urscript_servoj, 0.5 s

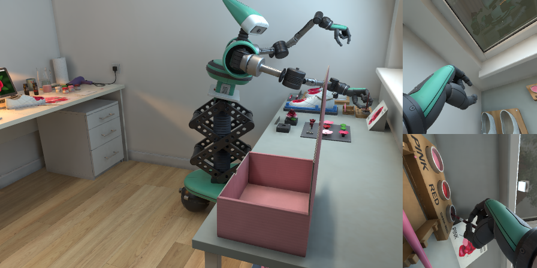R joints 86 26 -89 69 3 -71 52, 753 -223 57, 34 -67 -66, 93 12 36, 0, tips 18 35 107, 19 53 108, 6 44 66, -10 41 59, -22 40 54. L joints 99 25 -48 82 38 -86 37, 699 126 365, 35 0 -94, -94 1 -35, 13, tips 15 -27 124, 15 -67 125, 6 -43 74, -10 -40 66, -21 -39 60. Torso joints 166. Base. Camera 51 -1978 519, -10 94 -34, 99 10 -2
servoj([1.5020, 0.4469, -1.5504, 1.2079, 0.0558, -1.2436, 0.9035]) # right
rq_move(255) # right
set_thumb([0.018, 0.035, 0.107]) # right
set_index([0.019, 0.053, 0.108]) # right
set_middle([0.006, 0.044, 0.066]) # right
set_ring([-0.010, 0.041, 0.059]) # right
set_little([-0.022, 0.040, 0.054]) # right
servoj([1.7312, 0.4405, -0.8405, 1.4294, 0.6599, -1.4967, 0.6408]) # left
rq_move(219) # left
set_thumb([0.015, -0.027, 0.124]) # left
set_index([0.015, -0.067, 0.125]) # left
set_middle([0.006, -0.043, 0.074]) # left
set_ring([-0.010, -0.040, 0.066]) # left
set_little([-0.021, -0.039, 0.060]) # left
set_torso([0.166])
set_base([0.000, 0.000, 0.0000])

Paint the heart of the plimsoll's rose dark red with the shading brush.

servoj([1.5922, 0.5840, -1.5201, 1.6012, 0.1804, -1.4562, 0.7528]) # right
set_thumb([0.018, 0.038, 0.105]) # right
set_index([0.019, 0.049, 0.105]) # right
set_little([-0.021, 0.040, 0.053]) # right
servoj([1.7336, 0.4404, -0.8396, 1.4301, 0.6604, -1.4987, 0.6406]) # left
set_index([0.015, -0.067, 0.126]) # left
set_middle([0.006, -0.044, 0.073]) # left
set_little([-0.022, -0.039, 0.059]) # left
set_base([0.000, 0.000, 0.0001])
